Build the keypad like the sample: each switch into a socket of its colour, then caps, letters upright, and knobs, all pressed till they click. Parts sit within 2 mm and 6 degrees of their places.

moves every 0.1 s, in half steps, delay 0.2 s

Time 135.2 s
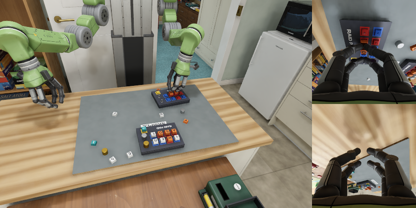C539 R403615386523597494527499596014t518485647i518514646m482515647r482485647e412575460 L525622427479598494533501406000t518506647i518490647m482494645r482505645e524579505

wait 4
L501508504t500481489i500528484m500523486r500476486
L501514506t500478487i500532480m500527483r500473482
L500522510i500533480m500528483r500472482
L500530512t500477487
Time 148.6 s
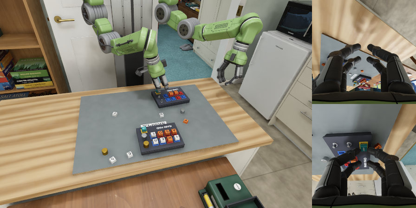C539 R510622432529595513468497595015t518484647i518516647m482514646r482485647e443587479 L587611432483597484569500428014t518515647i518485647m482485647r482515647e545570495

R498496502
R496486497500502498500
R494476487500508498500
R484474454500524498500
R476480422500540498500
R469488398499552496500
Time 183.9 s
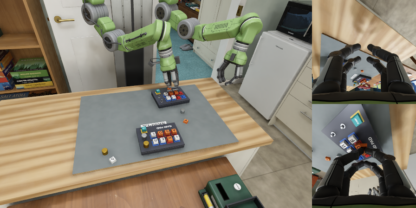C539 R526617428528595490533500594000t518493646i518509647m482505645r482495645e451585479 L587611432483597484569500428014t518515647i518485647m482485647r482515647e545570495

R518496473498572500500i500477487m500480489r500520489
R514498478498566500500
R512498480500558498500
R511500484500548498500
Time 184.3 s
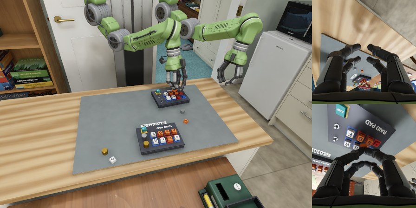C539 R530616422519595476577501564000t518493646i518509647m482505645r482495645e458583477 L587611432483597484569500428014t518515647i518485647m482485647r482515647e545570495

R509502487500542500500
R506506491498532500500t500511495i500483492m500487494r500514494
R503510494498522500500t500507497i500489495m500492497r500508497
R500508498
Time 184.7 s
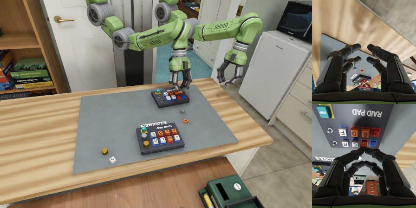C539 R532617418511595471593500537000t518493646i518509647m482505645r482495645e463581475 L587611432483597484569500428014t518515647i518485647m482485647r482515647e545570495

R498508502
R498504502r500509496
hold
hold
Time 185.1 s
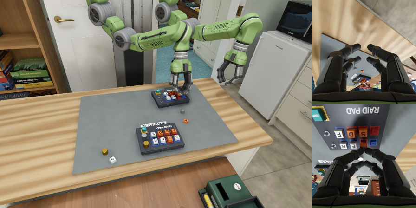C539 R533619418510595471595500532000t518493646i518509647m482506646r482494646e463581475 L587611432483597484569500428014t518515647i518485647m482485647r482515647e545570495

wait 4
R496502501498502498500
R496506501497504495500
R496510501
R498508502
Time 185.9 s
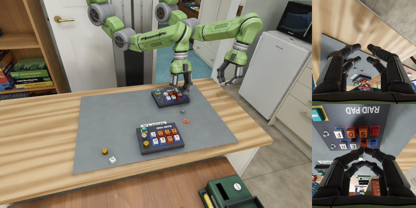C539 R533620418511595470595499531000t518493646i518509647m482506646r482494646e462582476 L587611432483597484569500428014t518515647i518485647m482485647r482515647e545570495

R498506502
R498504502
R498502502
hold
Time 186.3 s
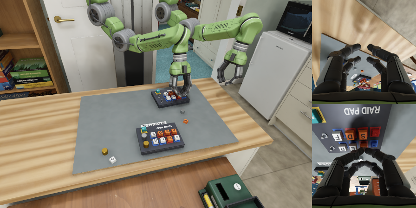C539 R532622418511595469595499531000t518493646i518509647m482506646r482494646e462583476 L587611432483597484569500428014t518515647i518485647m482485647r482515647e545570495

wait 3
R495506503t500509496i500486493m500488494r500512494
R495514505i500485493m500487494r500513494
R491522506t500511495i500483492m500486493r500515493
R488528508t500513493i500480490m500483491r500518490
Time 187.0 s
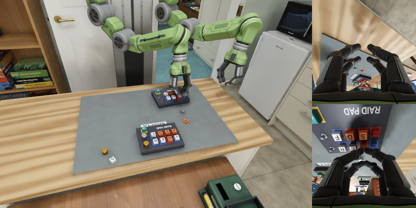C539 R532622418511594469595499531001t518493646i518509647m482506646r482494646e462583476 L587611432483597484569500428014t518515647i518485647m482485647r482515647e545570495

R488532508t501515492i500477488m500480489r500520489
R488534510t501517491i500473485m500477486r500523486
R488534510t501519489i500471483m500474484r500526484
Rt501521488i500468481m500472482r500528482
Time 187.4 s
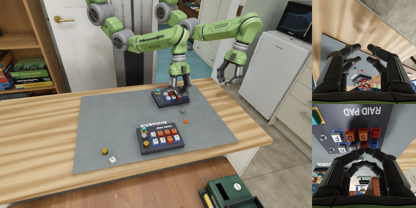C539 R532622418513594468595498531001t518494646i518510646m482505645r482495646e461584477 L587611432483597484569500428014t518515647i518485647m482485647r482515647e545570495

R493524507
R495514505
R497506504
R500500502
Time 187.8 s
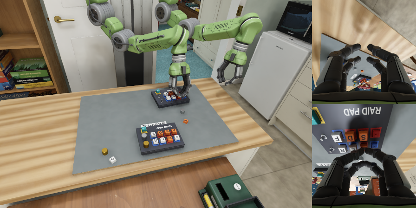C539 R532622418512594469595498531001t518494646i518510646m482505645r482495645e461583476 L587611432483597484569500428014t518515647i518485647m482485647r482515647e545570495

R500498502
hold
hold
Rt500519489i500471483m500475485r500525484
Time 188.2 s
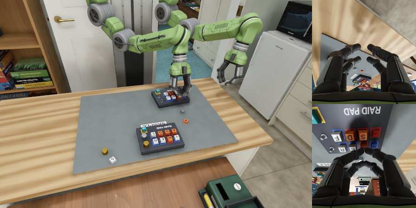C539 R532622418511595469595499531001t518493646i518510646m482505645r482495645e462583476 L587611432483597484569500428014t518515647i518485647m482485647r482515647e545570495

Rt500508495i500484492m500488493r500512493
Rt501496500i500499499m500504500r500496500
Rt501492500i500505500m500510501r500490501
Rt501491501i500507500
Rt500494501i500506501
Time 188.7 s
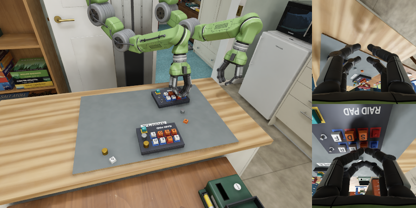C539 R533622418511594469595499531002t518492645i518509646m482507645r482493645e462583476 L587611432483597484569500428014t518515647i518485647m482485647r482515647e545570495

Rt500498501
hold
hold
R498498502
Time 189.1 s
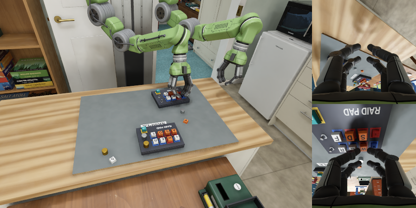C539 R533622418511595469595499531015t519485647i518515647m482515646r482485646e462583476 L587611432483597484569500428014t518515647i518485647m482485647r482515647e545570495

R498490500
R498478498500496500500
R503474476500486500500
R507482444500468500500
R514494419500452502500
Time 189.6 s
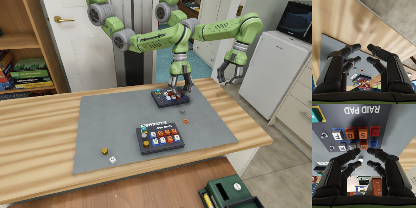C539 R533620417512595470594499533015t519485647i518515647m482515646r482485646e463581475 L587611432483597484569500428014t518515647i518485647m482485647r482515647e545570495

R516504405502444502500
R514512405502446500500
R513516415500450500500
R509522431498458500500
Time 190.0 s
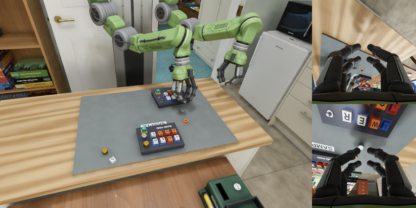C539 R536619399520595476577500564015t519485647i518515647m482515646r482485646e467574461 L587611432483597484569500428014t518515647i518485647m482485647r482515647e545570495

R508526447498466500500
R505528466500478500500
R501526482498488498500
R499524496
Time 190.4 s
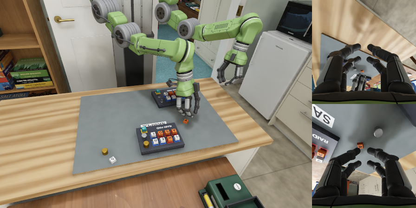C539 R539625385525595483556500583015t519485647i518515647m482515646r482485646e470566451 L587611432483597484569500428014t518515647i518485647m482485647r482515647e545570495

R498516502
R498508502500500500500
hold
R498498502
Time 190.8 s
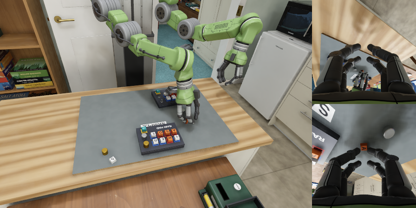C539 R539629384526595484553500585015t519485647i518515647m482515646r482485646e470566450 L587611432483597484569500428014t518515647i518485647m482485647r482515647e545570495

hold
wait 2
R497498504t500506500i500495500m500496500r500504500
R497498506500498500500
Rt500506500i500495500m500496500r500504500
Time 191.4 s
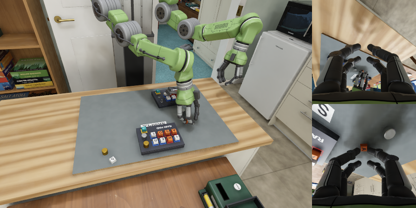C539 R539630383526595484553500585015t519485647i518515647m482515646r482485646e470566450 L587611432483597484569500428014t518515647i518485647m482485647r482515647e545570495

Rt500506500i500495500m500496500r500505500
R498500502t500501499i500495499m500496500
R498500502i500494499m500496500r500505500
Rt500498500i500499500m500496500r500505500
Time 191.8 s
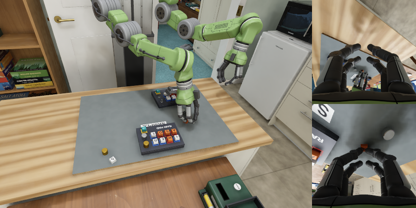C539 R539629384526595484552500585002t519492647i518510647m482510646r482490647e470566451 L587611432483597484569500428014t518515647i518485647m482485647r482515647e545570495

Rm500496500
Rt500505498i500492497m500493497r500507497
R498498502t500511495i500484492m500485492r500515492
R498490502t500516492i500477487m500479487r500521487
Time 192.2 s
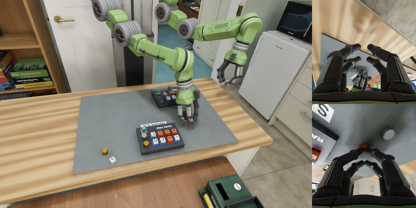C539 R539629384526595484552500585001t519491646i518508647m482507647r482494647e470566450 L587611432483597484569500428014t518515647i518485647m482485647r482515647e545570495

R497478504500504500500m500480488
R495468513498518500500t500513493i500480489m500484491r500517490
R495464526498536500500t500508496i500487494m500490496r500510495
R493468537500554500500i500488494m500491496r500509495
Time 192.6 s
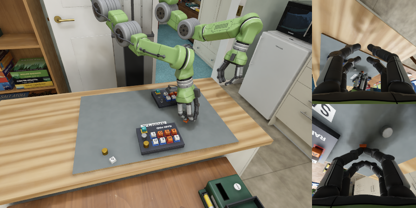C539 R539626385525595482557500582000t519491646i518508647m482506645r482495646e470567452 L587611432483597484569500428014t518515647i518485647m482485647r482515647e545570495

R491472545500568500500t500509496i500486493m500489495r500511494
R490478551500576500500t500511495i500484492m500486493r500514493
R492482551500578500500t500512494i500481490m500484492r500516492
R490484551500578500500t500514493i500479489m500482490r500518490
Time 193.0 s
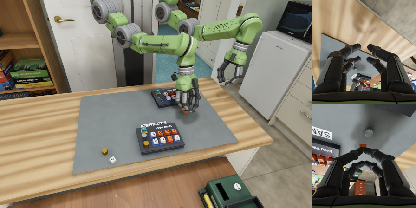C539 R537620393515595472588500547000t519491646i518508647m482506646r482495646e470572460 L587611432483597484569500428014t518515647i518485647m482485647r482515647e545570495

R490486553502578500500t500516492i500477487m500480489r500520489
R489488557502580500500
R489490557500578500500
R489492557500578502500
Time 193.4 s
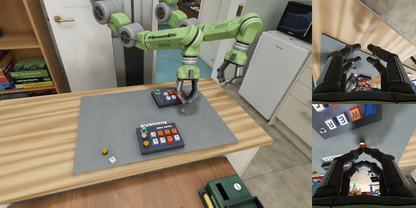C539 R535617404498595469600500491000t519492646i518508647m482505645r482495645e474572466 L587611432483597484569500428014t518515647i518485647m482485647r482515647e545570495

R491494557502576502500
R491496557502574500500
R492496553500568500500
R493498547500562500500
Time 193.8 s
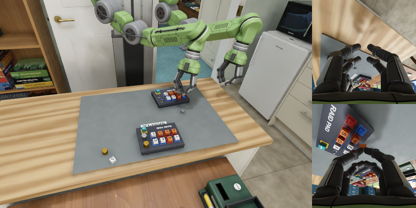C539 R533616417481595476579500438000t519492646i518508647m482505645r482495645e478569469 L587611432483597484569500428014t518515647i518485647m482485647r482515647e545570495

R494500544500554500500
R493502537502546500500
R494502531502538500500
R495506524500528500500t500513494i500480490m500484492r500517491
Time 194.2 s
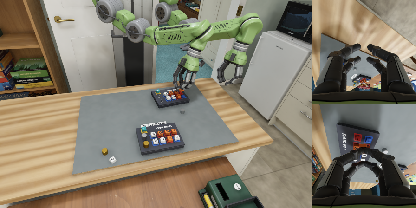C539 R532616426473595485547500412000t519492646i518508647m482505645r482495645e480568470 L587611432483597484569500428014t518515647i518485647m482485647r482515647e545570495

R497510518500520500500t500508496i500487494m500491496r500510495
R496510509500510500500t500507497i500489495m500493497r500508496
R497508506
R498504502
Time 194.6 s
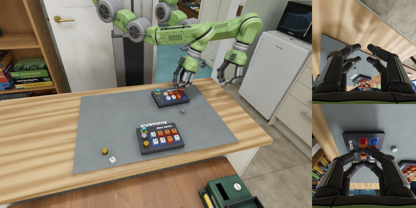C539 R531618430471595490532500405000t519491646i518508647m482506645r482495646e481568471 L587611432483597484569500428014t518515647i518485647m482485647r482515647e545570495

R498500502
hold
hold
hold
hold
